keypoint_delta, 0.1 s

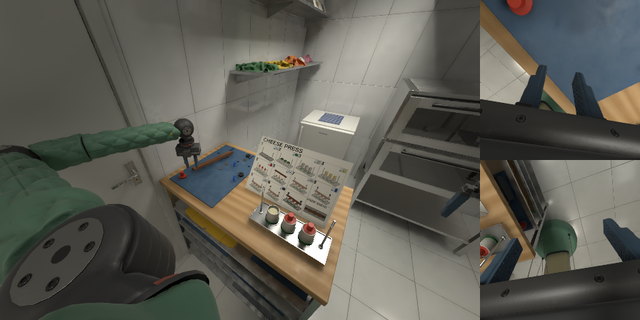R 569 340 220, 0 100 0, 74 0 -67, 110. L -254 500 678, 1 100 -1, 100 -1 8, 36. Base. Head 42 34. Camera 1540, 0 57 82, 100 0 0

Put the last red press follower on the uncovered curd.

R500499500 L455511529500501501500501501 B500500500
